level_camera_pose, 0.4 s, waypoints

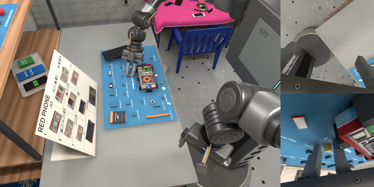R -53 812 742, -19 79 -59, 95 0 -30, 22. L 178 592 206, 0 100 0, -76 0 65, 110. Base. Camera 836, 0 80 60, 100 0 0
R487703435481579441595500470022 L545648302500600500424500565110 B500500500

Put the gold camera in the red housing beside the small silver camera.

R487701434492596473595499470025
